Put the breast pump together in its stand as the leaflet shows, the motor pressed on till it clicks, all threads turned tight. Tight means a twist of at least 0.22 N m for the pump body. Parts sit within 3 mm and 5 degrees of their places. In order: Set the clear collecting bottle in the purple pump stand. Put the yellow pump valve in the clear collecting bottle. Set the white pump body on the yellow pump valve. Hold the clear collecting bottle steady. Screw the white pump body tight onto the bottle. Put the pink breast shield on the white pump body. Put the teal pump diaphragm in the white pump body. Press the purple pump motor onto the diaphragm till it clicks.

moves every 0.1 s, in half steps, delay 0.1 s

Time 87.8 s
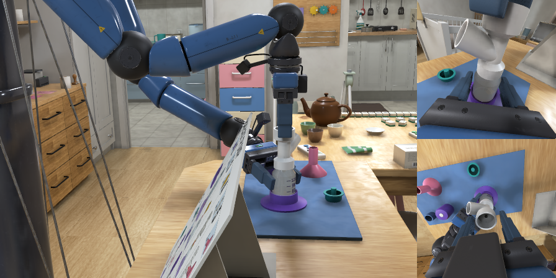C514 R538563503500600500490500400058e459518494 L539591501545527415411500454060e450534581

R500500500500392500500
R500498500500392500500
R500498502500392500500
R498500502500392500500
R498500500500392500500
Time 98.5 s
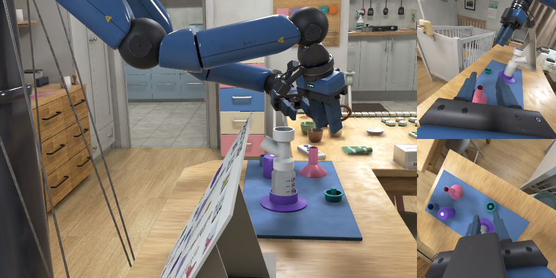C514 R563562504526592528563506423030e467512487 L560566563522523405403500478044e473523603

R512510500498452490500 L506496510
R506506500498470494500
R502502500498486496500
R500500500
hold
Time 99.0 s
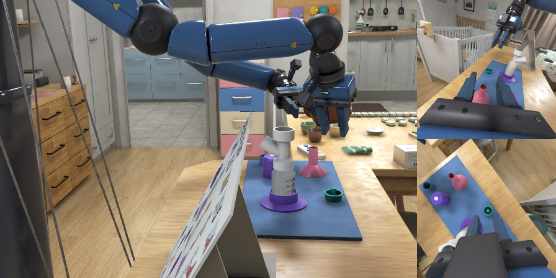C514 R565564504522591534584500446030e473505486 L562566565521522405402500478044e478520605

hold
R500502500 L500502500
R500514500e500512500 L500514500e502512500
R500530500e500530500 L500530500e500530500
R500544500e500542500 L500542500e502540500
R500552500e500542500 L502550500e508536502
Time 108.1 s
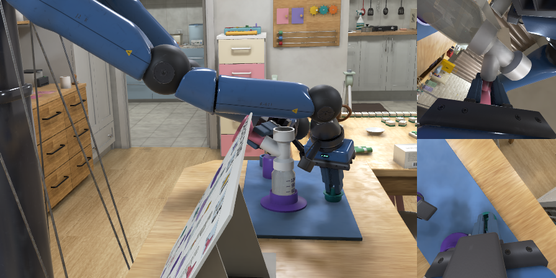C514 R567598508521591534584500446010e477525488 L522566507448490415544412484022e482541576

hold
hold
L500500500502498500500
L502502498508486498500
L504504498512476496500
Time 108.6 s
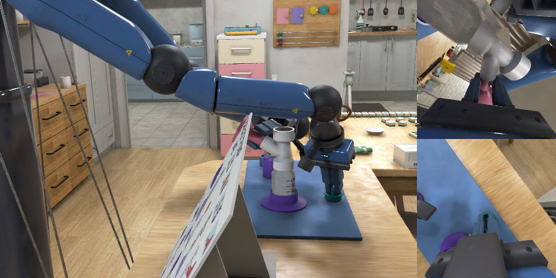C514 R567598508521591534584500446010e477525488 L522566507448490415544412483027e481542577

L504502500512474496500
L504500500510478496505
L502500500504488498500
L500500500500496500500
hold
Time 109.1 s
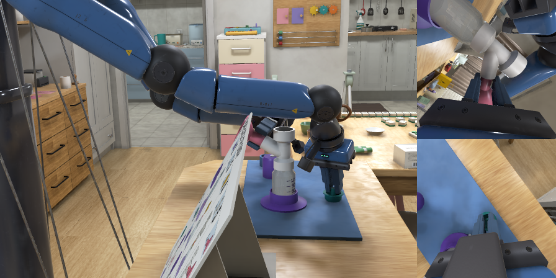C514 R567598508522591534584500446010e477525488 L523567506465500406544412483027e468552581

hold
hold
L498500500500500500507
hold
L500500498500500500508
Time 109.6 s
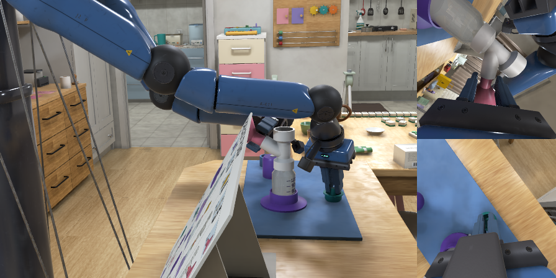C514 R567598508521591534584500446010e477525488 L523567506466500406544412484039e467552582

hold
L500498500500500500514
hold
hold
hold
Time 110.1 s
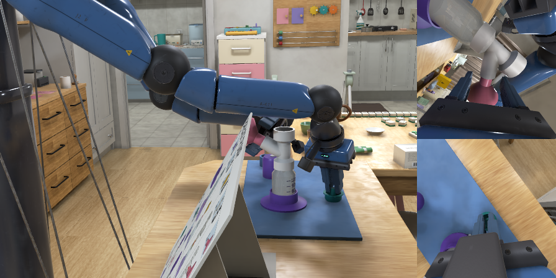C514 R567598508522591534584500446010e477525488 L523567506466500406544412484061e467552582

hold
hold
R502472496500506502500 L510504534506496502500
R502440492500514504500 L521508568514492504514
R496418492500520506500 L525508582520484510500
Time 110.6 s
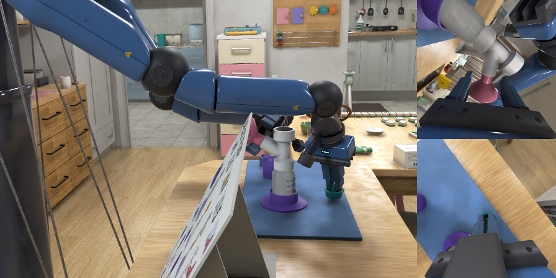C514 R568594507522592534583501444010e476526488 L525568511468503405546413482061e467552583

R488406492500526506500 L525506580526480518500
R478398492500530504500 L523508572532474526500
R468398492500534504500 L521508564538470531500
R460404493498536502500 L519512558542468535500
R454410493498538500500 L517516556544468537500
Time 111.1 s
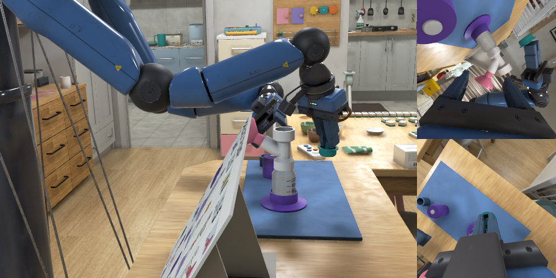C514 R563571505526593528566504425010e470534488 L531570530485523404565429473075e460556591

R448424495498538498500 L515520554544466537500
R442438497498536498500 L515524552545466537500
R440456499498534498500 L513526552545466537500
R442476499500530496500 L511528552542468535500
R450494499500526496500 L511530550538472531500
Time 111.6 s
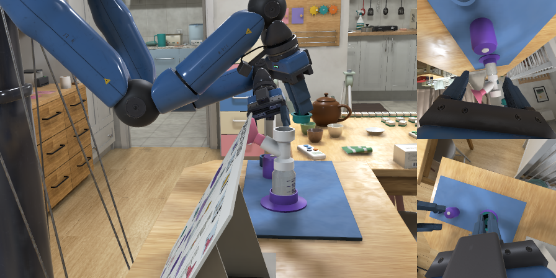C514 R547551504537592514534501406010e462542491 L535576546499562422594474479075e457557593

R460504499500520498500 L509530546536474528500
R474508500500512500500 L507526540530480522500
R488508500 L504520532522486516500
L504512520514490510500
R500502500 L500506508
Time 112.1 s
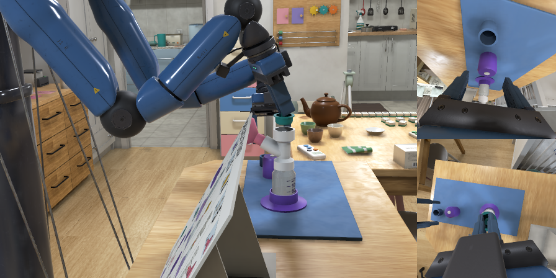C514 R539552504540591509522500402010e454548492 L537583557498580440600497493075e461556593

L500502502502498502500
hold
hold
hold
hold
R498504500500502500490 L500510492
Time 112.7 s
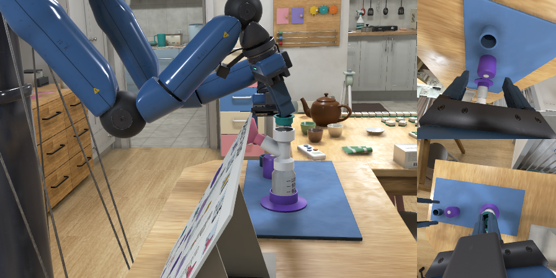C514 R539552504539591509522500402010e454548492 L538584558498582443600500496075e462556592

R498510502 L500524482
R500518502 L500540470
R500522500 L500550464
R500522500 L498548466
R500520500500498500520 L498538472500500500460
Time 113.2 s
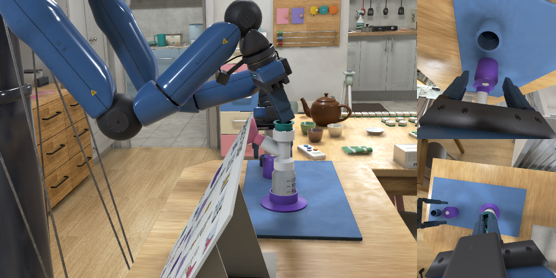C514 R539556504539591509521500402010e452549492 L538592552497582443600500496075e460556591

R500512500 L500524482500500500460
R500506500 L500512490500500498460
L500504496500500498460
L500500500500500500460
L500500500500500500490
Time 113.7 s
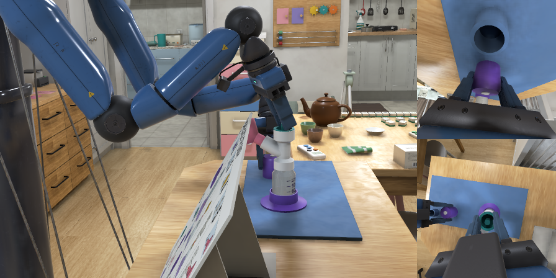C514 R539559504539591509522500402030e450550492 L537598547498582443600500496054e459556589

L500500500500500500490
L500500500500500500490
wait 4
R486480486500508496500 L500476488500496500500
R474460470500514492500 L502450476498492500500
R465452454500518488500 L502428466498488500500
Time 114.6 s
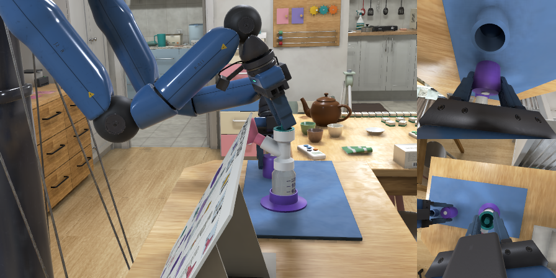C514 R538557503541591508520500402030e450550492 L538596547498582442600500497054e459556589

R461452443500522484500 L501416458498484500500
R459454435500526482500 L501406448496482500500
R459460433500528484500 L501404444496480500500
R463466434500526484500 L503404440498478500500
R467470438500524484500 L503406438498478502500
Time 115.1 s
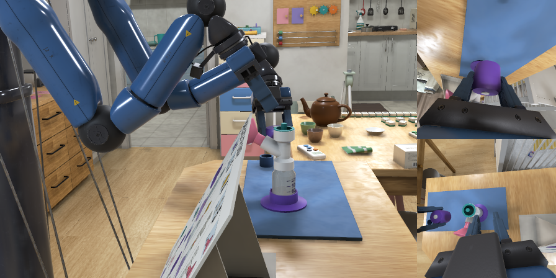C514 R528545487554584498498499400030e442554488 L538573534507581441599500512054e461555585

R473476446500520486500 L503412436498478502500
R479482458500516488500 L501422434498480500500
R488488474500510492500 L499436434498480500500
R494494488498506496500 L499450436500480500500
L499468440502482500500
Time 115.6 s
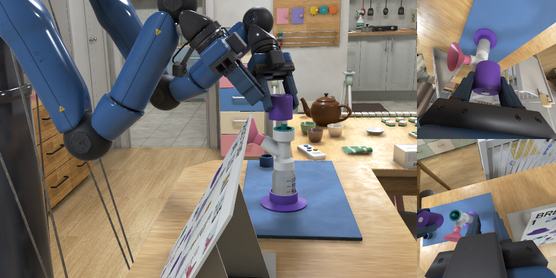C514 R522539474563577488481500402030e436557485 L539551517519580443595501532054e468551575

R500500500 L499486444502484500500
L497502454502488500500
L498508466502492500500
L500508480502494500500
L500506492
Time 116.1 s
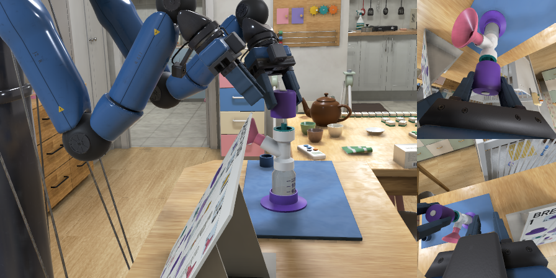C514 R521539474563576487480500402030e436557485 L538548503526581448589500545054e468548567

hold
hold
hold
hold
hold
L500504500
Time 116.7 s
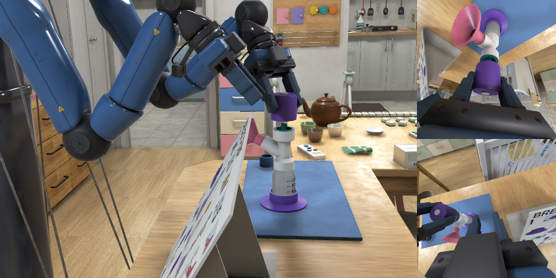C514 R521539474563576487480500402030e436557485 L538549502527582449589500546054e468548566

L500512500
L500518500
L500520500
L500520500
L498518500
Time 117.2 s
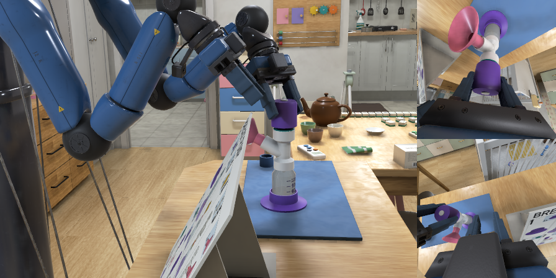C514 R521539474563576487480500402030e436557485 L539553501526582449589500546054e466549567

L498510500
L500504500
hold
hold
hold
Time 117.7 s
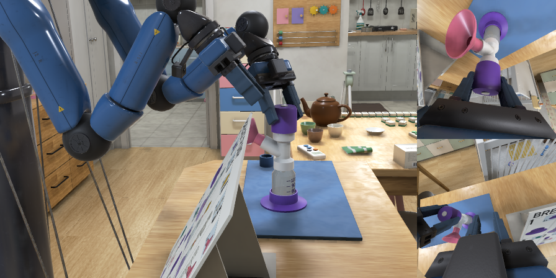C514 R521539474563576487480500402030e436557485 L539556501527582449589500546054e465550567

L500506500
L500514500
L500522498
L502528498
L502532498
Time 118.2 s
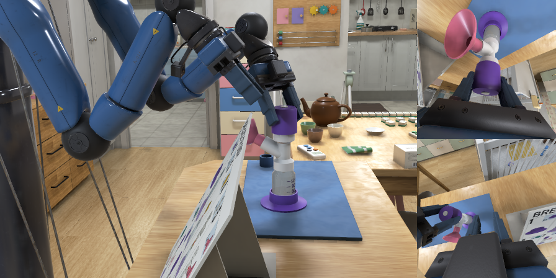C514 R521538474563576487480500402030e436557485 L539556501527581448589500546054e465550568

L502536496
hold
hold
L502526498
L500514500
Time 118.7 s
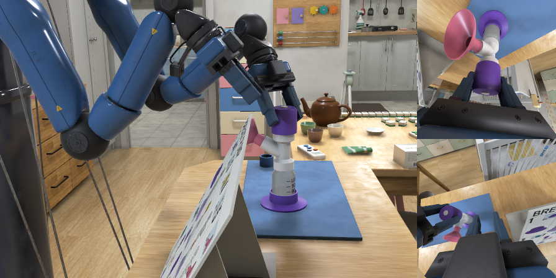C514 R521538474563576487480500402030e436557485 L539556501528580448589499546054e465550568

L500504502
L498494502
L498490502
L498488502502500500500
hold
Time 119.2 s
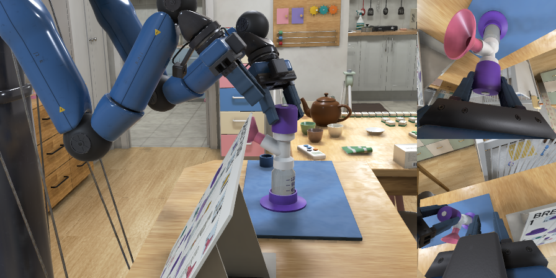C514 R522539474563576487480500402030e436557485 L539556501527582449589500546054e465550567

hold
hold
hold
hold
hold
